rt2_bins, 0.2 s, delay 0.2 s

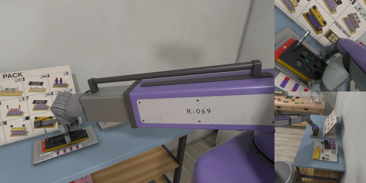R 605 390 858, 0 -1 -100, 100 -3 0, 51, tips 16 14 122, 23 80 123, 6 80 123, -8 28 64, -17 31 56. Base. Camera -9 409 1317, 79 -45 -42, -50 -87 0

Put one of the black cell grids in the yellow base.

0 128 128 135 128 128 128 106 128 127 128 128 128 128 128 128 128 128 128 127 128 128 128 128 128 128
